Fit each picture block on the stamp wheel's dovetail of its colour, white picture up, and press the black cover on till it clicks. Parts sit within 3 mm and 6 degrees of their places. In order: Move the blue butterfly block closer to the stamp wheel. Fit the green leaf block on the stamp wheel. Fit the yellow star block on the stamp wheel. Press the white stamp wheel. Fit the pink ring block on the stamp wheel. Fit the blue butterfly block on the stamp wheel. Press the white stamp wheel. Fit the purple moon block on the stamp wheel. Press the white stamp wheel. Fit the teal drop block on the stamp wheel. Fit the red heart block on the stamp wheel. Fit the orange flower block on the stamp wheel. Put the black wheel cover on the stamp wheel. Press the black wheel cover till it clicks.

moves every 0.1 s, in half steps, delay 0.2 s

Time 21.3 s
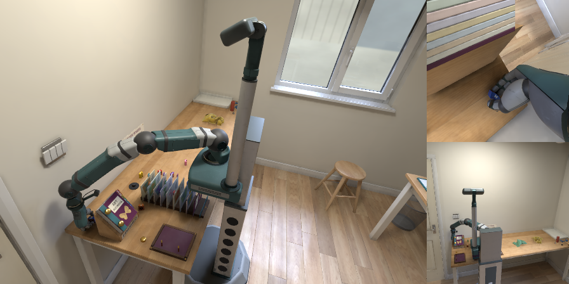C533 R374733424501579562506562421016t515531625i521563625m504562626e440633447

Rt500503500i500495500m500494500
Rt500500499i500499500m500497500
Rt500505499i500497499m500499499
Rt501510497i500495498m500499498
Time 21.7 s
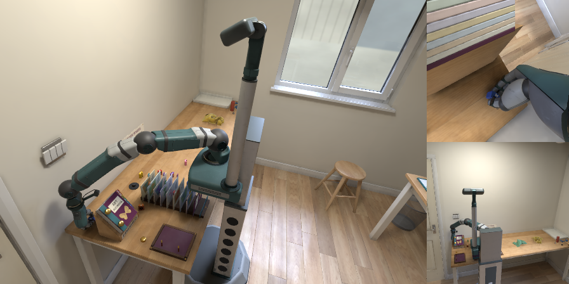C533 R374733424501579562506562421013t515532625i521560626m504558626e440633447

Rt501513497i500493498m500497498
Rt501511497m500496498
Ri499492497m500495498
hold
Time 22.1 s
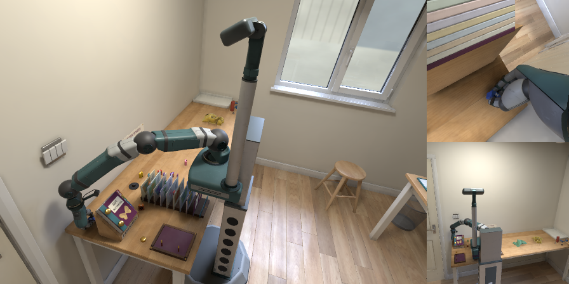C533 R374733424501579562506562421010t516535624i522560626m504559626e440633447

hold
R500484500
R503468505
R514466528498506502500
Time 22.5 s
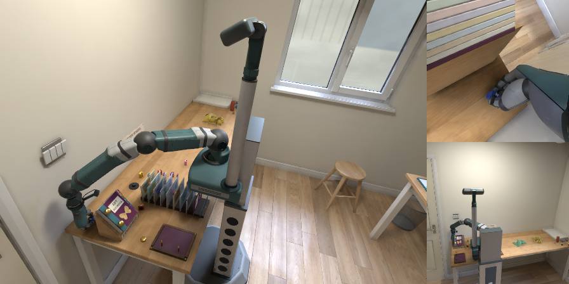C533 R374732424501579562506562421010t515534624i521559625m504559625e440632447

R526472554498512502500
R528474584498522502500
R525474605499532504500
R522472620499538506500
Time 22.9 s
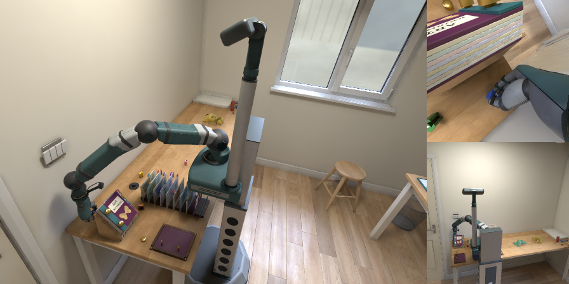C533 R378725435505579561497561421010t515534624i521559625m504559625e441617453

R522470628499542506500
R524470630499544506500
R528472627499546506500
R533472626499548506500
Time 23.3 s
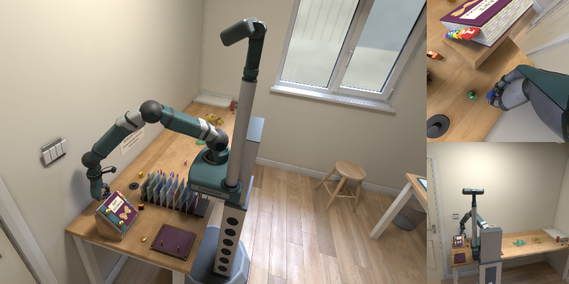C533 R384719462519581556470559425010t515534624i521559625m504559625e444602468

R538472627499548506500
R544472626499548506500
R549472624500550508500
R555472621500552508500
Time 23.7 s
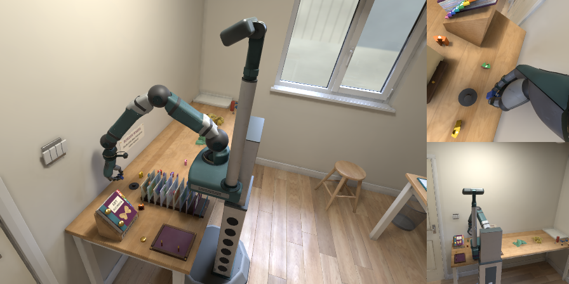C533 R392714489534583545442556441010t515534624i521559625m504559625e451591483

R561474620500554508500
R568474616500554508500
R574474615500554508500
R581476611500556510500
